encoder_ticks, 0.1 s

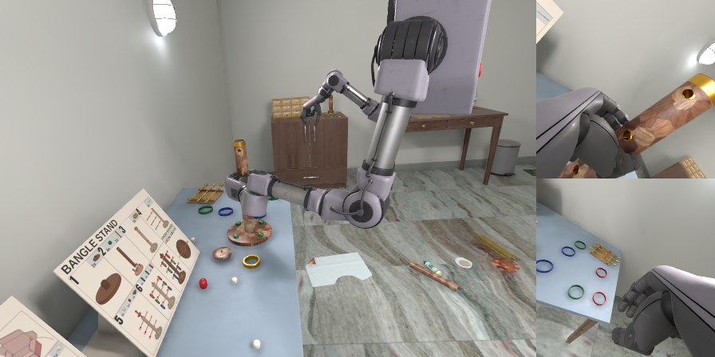R joints 17 33 117 40 -92 3, 516 -369 1103, 0 0 -100, 97 26 0, 23, tips 15 28 124, 22 65 126, 5 66 125, -11 40 66, -27 37 60. L joints 5 6 93 83 -37 16, 573 118 1007, 29 -96 -1, -96 -29 3, 34, tips 15 -22 124, 23 -70 125, 5 -71 125, -12 -43 56, -28 -40 51. Torso joints 564. Base. Camera -59 912 1380, 51 -78 -36, -85 -52 -7
2241,2429,3381,2504,1004,2082,23,15,28,124,22,65,126,5,66,125,-11,40,66,-27,37,60,2100,2114,3107,2990,1630,2228,34,15,-22,124,23,-70,125,5,-71,125,-12,-43,56,-28,-40,51,564,0,0,2048

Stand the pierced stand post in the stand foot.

2241,2429,3381,2504,1004,2082,23,15,27,124,22,66,126,5,66,125,-11,40,67,-27,38,60,2105,2118,3072,3035,1633,2178,19,21,-64,106,21,-47,118,5,-48,115,-12,-42,56,-27,-40,51,564,0,0,2048
